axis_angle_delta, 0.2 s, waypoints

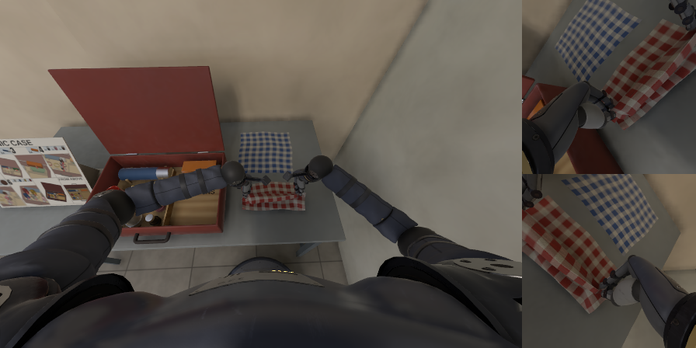R 439 -182 64, -34 -6 -94, 92 18 -34, 0, tips 14 36 125, 25 48 125, 7 49 126, -10 43 56, -22 42 51. L 431 45 62, -34 8 -94, -91 22 35, 0, tips 16 -45 124, 23 -58 124, 7 -50 126, -10 -43 56, -22 -42 51. Base. Head -3 58. Camera 119 -4 727, 53 -3 -85, -5 -100 0

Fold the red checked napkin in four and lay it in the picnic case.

right position: 0.2 -0.1 -0.2; rotation: -0.95 -0.24 0.19 0.1; thumb: 0.6 3.9 -2.0; index: -0.7 -1.8 -0.9; middle: -0.3 -1.8 -1.1; ring: 0.0 0.0 0.0; little: 0.0 0.0 0.0
left position: 0.1 0.1 -0.2; thumb: 0.3 -3.1 -1.8; index: -0.2 1.5 -0.6; middle: -0.3 1.8 -1.1; ring: 0.0 0.0 0.0; little: 0.1 0.1 0.1
base: 0.0 0.0 0.0
head: 0.0 -0.1
